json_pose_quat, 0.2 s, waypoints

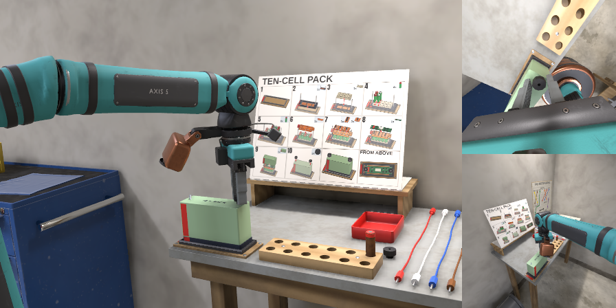R 518 126 125, 0 0 -100, -15 -99 0, 31. Base. Camera 140 -806 412, 36 91 -19, 92 -38 -7
{"arm": {"position": [0.518, 0.126, 0.125], "rotation": [0.001, -0.997, 0.074, 0.001], "gripper": 0.031}, "base": [0.000, 0.000, 0.000]}

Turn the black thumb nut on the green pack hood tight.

{"arm": {"gripper": 0.018}}
